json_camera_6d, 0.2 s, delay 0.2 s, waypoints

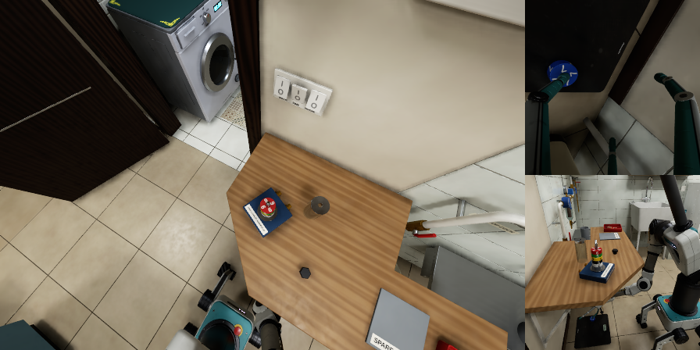R 378 412 1274, 42 -39 82, 34 -77 -53, 175, tips 0 -98 199, 83 48 199, -83 48 200. Base. Camera 1459, 0 -36 -93
{"arm": {"position": [0.378, 0.412, 1.274], "rotation": [-0.842, -0.506, 0.188, 0.344, -0.772, -0.535], "gripper": 0.175, "thumb": [0.000, -0.098, 0.199], "index": [0.083, 0.048, 0.199], "middle": [-0.083, 0.048, 0.200]}, "base": [0.000, 0.000, 0.000]}

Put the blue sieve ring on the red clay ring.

{"arm": {"position": [0.363, 0.435, 1.270], "rotation": [-0.837, -0.510, 0.199, 0.363, -0.789, -0.495], "gripper": 0.175, "thumb": [0.000, -0.097, 0.199], "index": [0.083, 0.048, 0.199], "middle": [-0.083, 0.048, 0.199]}, "base": [0.000, 0.000, 0.000]}
